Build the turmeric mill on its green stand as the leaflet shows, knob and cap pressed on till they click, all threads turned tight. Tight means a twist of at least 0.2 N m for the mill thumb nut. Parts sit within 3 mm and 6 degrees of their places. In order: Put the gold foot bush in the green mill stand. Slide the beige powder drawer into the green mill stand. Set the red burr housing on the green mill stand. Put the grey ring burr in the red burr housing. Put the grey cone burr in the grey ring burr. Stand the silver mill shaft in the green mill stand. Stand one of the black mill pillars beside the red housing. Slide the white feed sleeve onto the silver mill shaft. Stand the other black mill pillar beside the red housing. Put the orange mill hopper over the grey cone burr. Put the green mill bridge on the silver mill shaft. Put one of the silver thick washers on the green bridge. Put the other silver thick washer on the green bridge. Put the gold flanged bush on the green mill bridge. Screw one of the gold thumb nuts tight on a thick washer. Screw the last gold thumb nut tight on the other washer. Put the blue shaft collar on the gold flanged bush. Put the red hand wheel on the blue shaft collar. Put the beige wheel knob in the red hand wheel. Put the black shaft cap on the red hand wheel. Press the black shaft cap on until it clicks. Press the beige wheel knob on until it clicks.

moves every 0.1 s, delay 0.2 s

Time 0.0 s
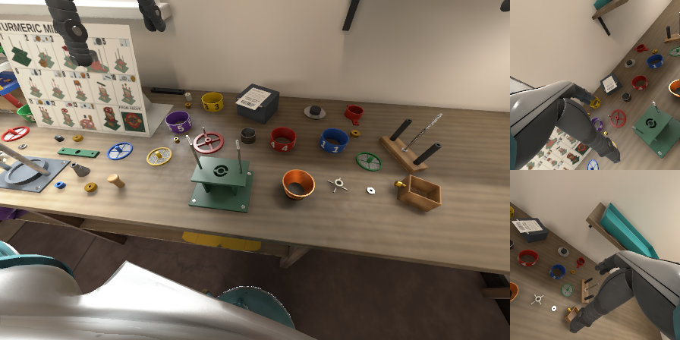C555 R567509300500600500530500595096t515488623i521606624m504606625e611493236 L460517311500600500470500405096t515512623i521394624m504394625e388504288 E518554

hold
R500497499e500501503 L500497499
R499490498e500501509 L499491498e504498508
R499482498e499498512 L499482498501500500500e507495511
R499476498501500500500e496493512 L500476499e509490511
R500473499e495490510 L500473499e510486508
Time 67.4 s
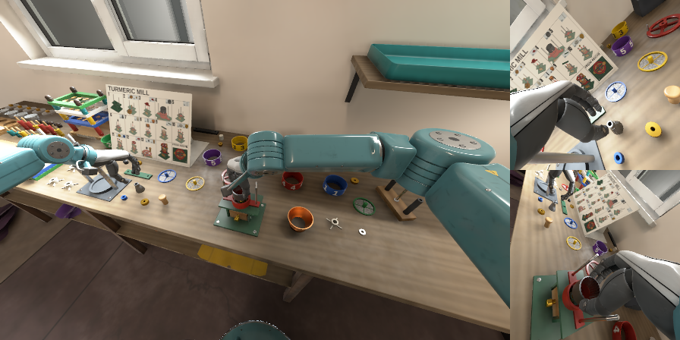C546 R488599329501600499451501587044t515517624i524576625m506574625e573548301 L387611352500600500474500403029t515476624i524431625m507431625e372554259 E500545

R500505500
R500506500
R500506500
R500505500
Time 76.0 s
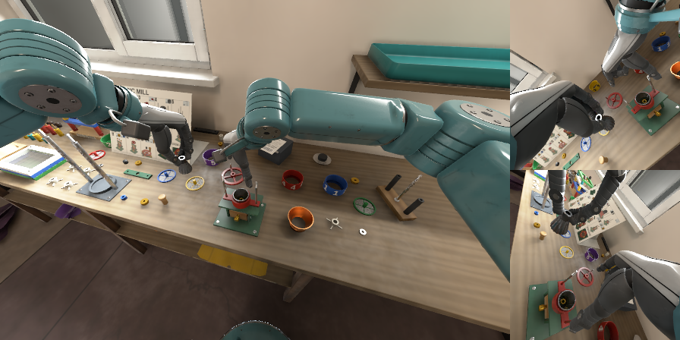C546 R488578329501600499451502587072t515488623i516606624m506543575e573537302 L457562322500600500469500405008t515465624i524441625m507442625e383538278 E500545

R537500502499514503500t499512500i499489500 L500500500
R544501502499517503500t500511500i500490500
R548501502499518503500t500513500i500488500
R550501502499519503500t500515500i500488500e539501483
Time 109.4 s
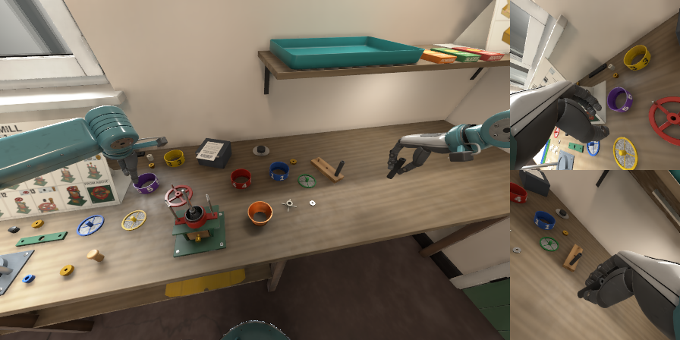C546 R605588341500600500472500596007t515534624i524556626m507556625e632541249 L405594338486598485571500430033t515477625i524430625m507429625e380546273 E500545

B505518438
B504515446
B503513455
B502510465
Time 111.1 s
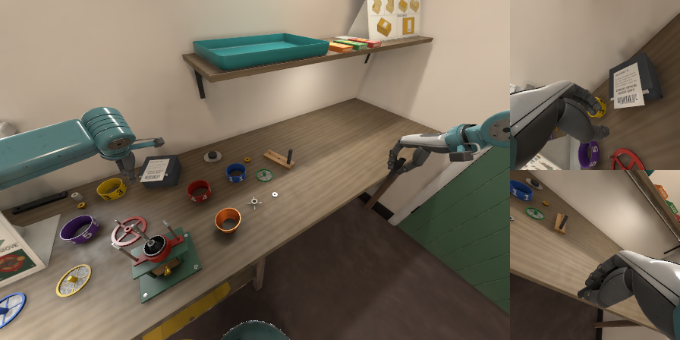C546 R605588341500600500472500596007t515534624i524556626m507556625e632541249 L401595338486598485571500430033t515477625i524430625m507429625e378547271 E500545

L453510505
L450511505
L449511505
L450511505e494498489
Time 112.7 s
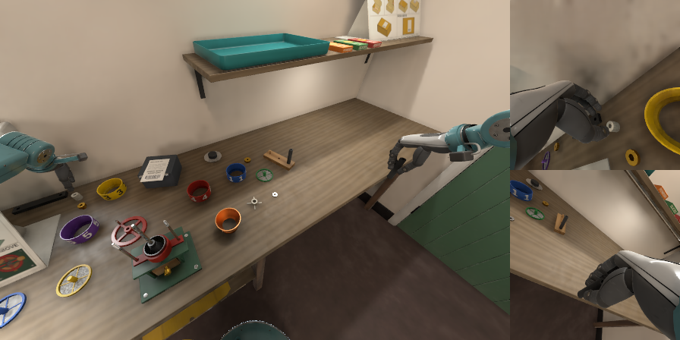C546 R605588341500600500472500596007t515534624i524556626m507556625e632541249 L336614344486598485572499430033t515477625i524430625m507429625e374551264 E500545

hold
hold
L499507498
L498515496
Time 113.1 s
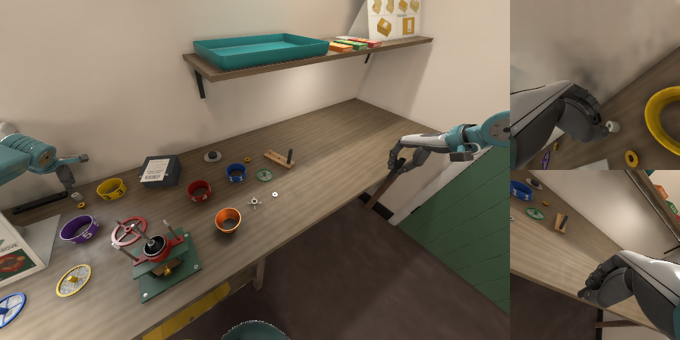C546 R605588341500600500472500596007t515534624i524556626m507556625e632541249 L336614344486598485572500430033t515477625i524430625m507429625e374551264 E500545

L498520495
L498520496501501500500
L498517497
L498512497
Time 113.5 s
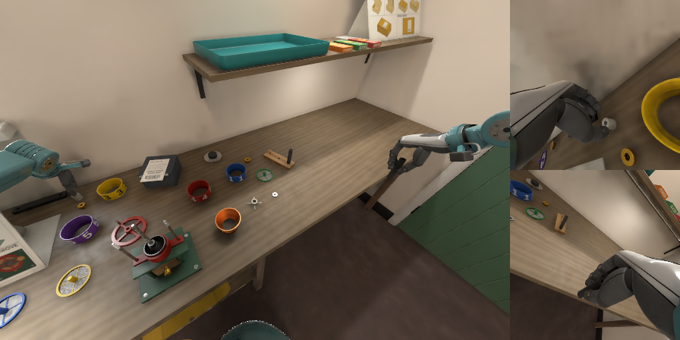C546 R605588341500600500472500596007t515534624i524556626m507556625e632541249 L336620343486598485572500430033t515477625i524430625m507429625e375554263 E500545

L499507499
hold
L500500500
Lt500496500i500503500m500502500
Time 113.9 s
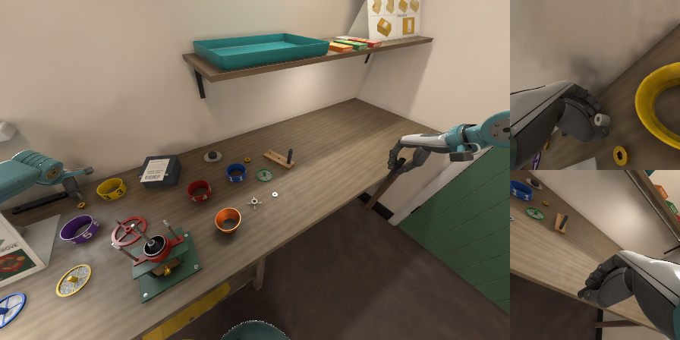C546 R605588341500600500472500596007t515534624i524556626m507556625e632541249 L335625342485598486571500430033t515477625i524430625m507429625e375555263 E500545

Lt500494500i500505500m500505500
hold
Lt500495500i500505500m500505500
Lt500495500i500505500m500505500
Li500505500m500505500
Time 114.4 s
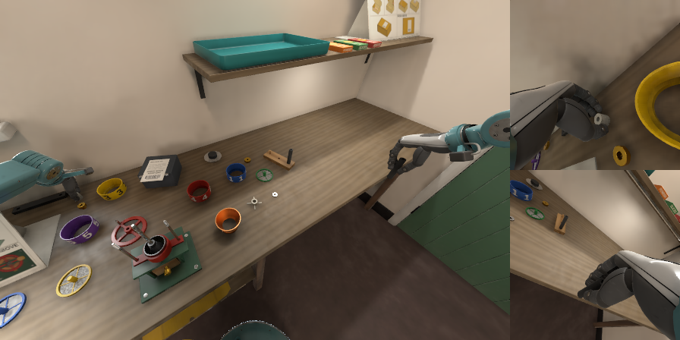C546 R605588341500600500472500596007t515534624i524556626m507556625e632541249 L335625342485598486571500430023t515472625i524434625m507433625e375555263 E500545

Lt500495500i500505500m500505500
Lt500499500i500501500m499500500
Lt500495498i499501499m500501499
Lt501491497i499503499m500503498
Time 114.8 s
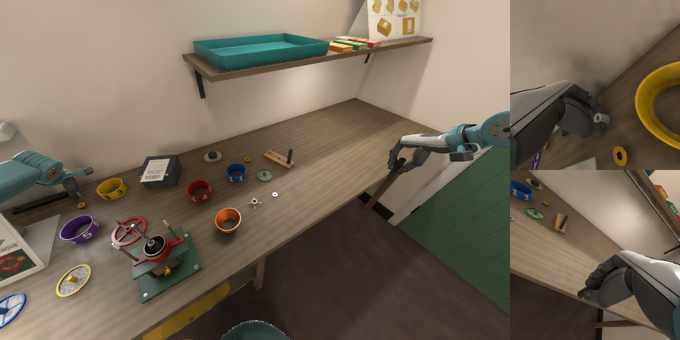C546 R605588341500600500472500596007t515534624i524556626m507556625e632541249 L335625342485598486571500430016t515469625i524438626m507438625e375555263 E500545

Lt501490497m500504498
Li499505499
Lm500504499
hold
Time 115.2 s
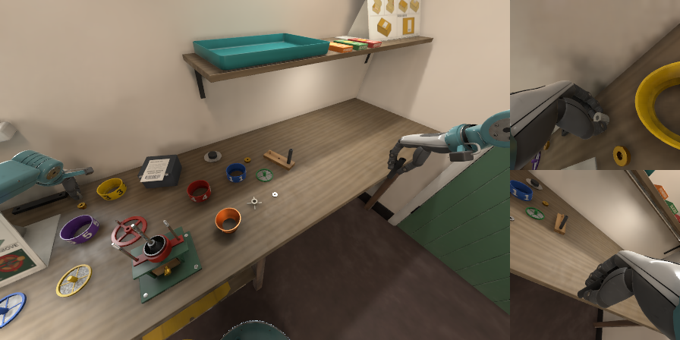C546 R605588341500600500472500596007t515534624i524556626m507556625e632541249 L335625342485598486571500430014t516467624i524438626m507438625e375555263 E500545

hold
R490498498500499500500 L502490502
R479496497500498500500 L504481503e497489499
R467494495500497500500 L509477501500502500500
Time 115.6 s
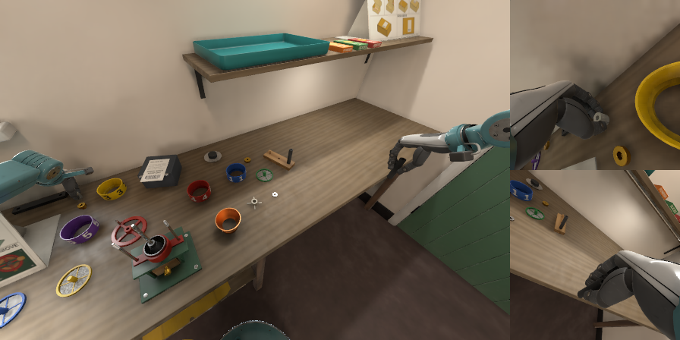C546 R605588341500600500472500596007t515534624i524556626m507556625e632541249 L335625342485598486571500430014t516467624i524438626m507438625e375555263 E500545

R459493494500497500500 L516479498500506500500
R451491492500496500500t501508498m499496497 L528479496500510500500
R446490492500495500500 L538479495499512500500
R444490492500495500500 L546478493499514500500
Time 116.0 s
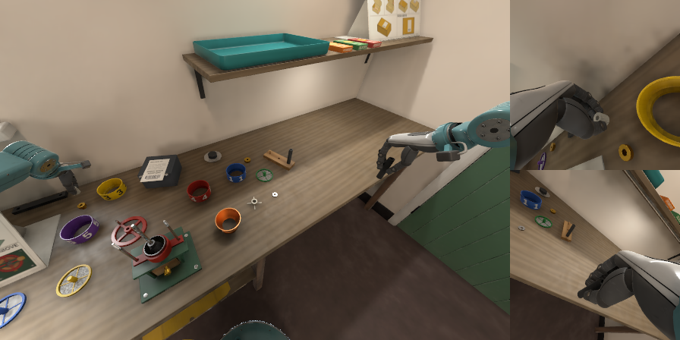C546 R590585338500600500468500595007t515534624i524556626m507556625e631541252 L340615342484598487567501426014t516467624i524438626m507438625e371550258 E500545

R444490492500495501500 L550478492500516500500
R444490491500495501500e487495527 L552478492500517499500
R444490491500495500500e483492531 L553478492499517499500
R444490492500495500500 L554478492499516499500
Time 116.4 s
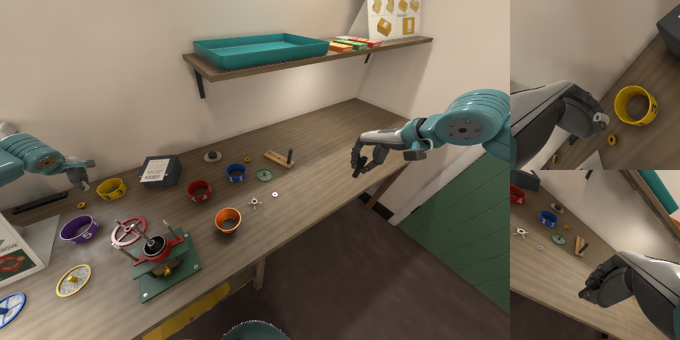C546 R570582335500600500462500592007t515534625i524556626m506555624e628541259 L356607340482598490553501415014t516467624i524438626m507438625e368547252 E500545

R445491492499495500500m500497500 L554479492500516500500
R447491492500495500500 L553479492500517500500
R451491492500496500500 L553479492499517499500
R458492493500497501500 L554480492499517499500
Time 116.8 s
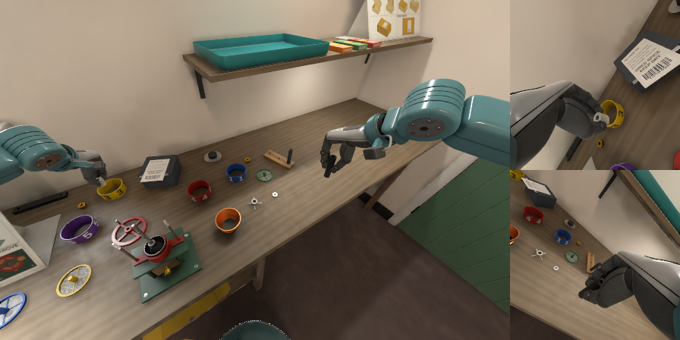C546 R547578332500600500456500590007t515534625i524556626m506555624e620539273 L379598337480598494531501405014t516467624i524438626m507438625e367545249 E500545

R465494495500497501500 L554480491499516499500e504495512
R474496497 L553480491500516500500e505494514
R482497497500498500500 L553479492500517500500
R490498498 L553480492499517499500
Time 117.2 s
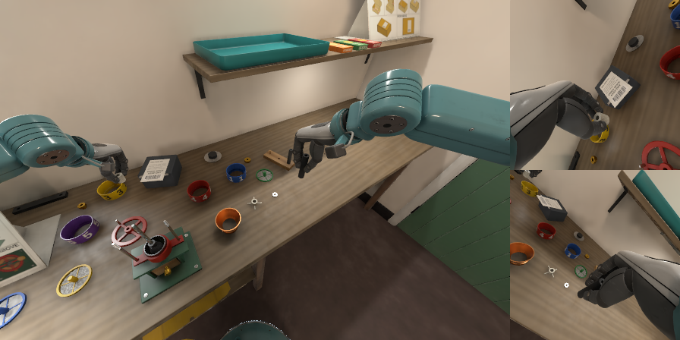C546 R529575329500600500451500587007t515534625i524556626m506555625e610537284 L401590333479598499508500400014t516467624i524438626m507438625e368543252 E500545

L553480492499516499500
L553480492500516500500
L552480491500516500500
L550480492500516499500e517491527
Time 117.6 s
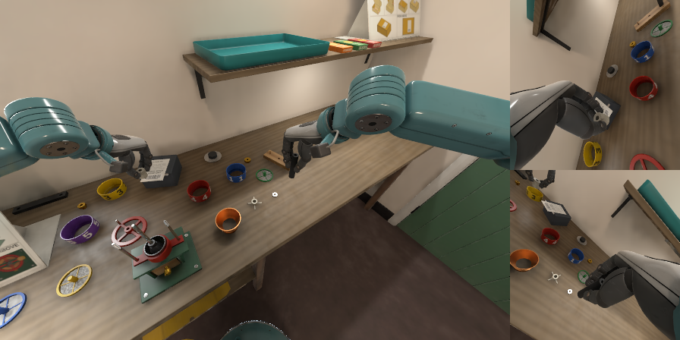C546 R523574328500600500450500586007t515534625i524556626m506555625e606537287 L423581330480598503484500401014t516467624i524438626m507438625e371542260 E500545

L547482493500515499500e518489526
L540485494500513500500t500492498m499505498
L533488495499510500500
L524491496499507500500
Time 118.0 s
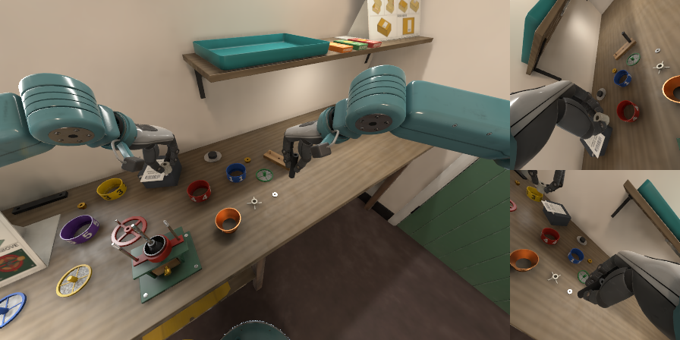C546 R524574328500600500450500586007t515534625i524556626m506555625e606537287 L444573327481598508462500407014t516467624i524438626m507438625e378538271 E500545

L517493497500505499500
L509496498500503499500
hold
hold
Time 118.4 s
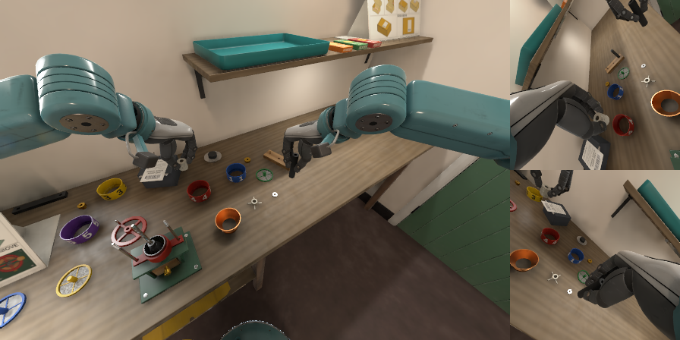C546 R524574328500600500449500586007t515534625i524556626m506555625e606537287 L455569326482598510452500412014t515468624i524439626m506438625e383536278 E500545

hold
B500499504
Rt500509498i498493498m500497498 B498497514
B496495528
B495493542
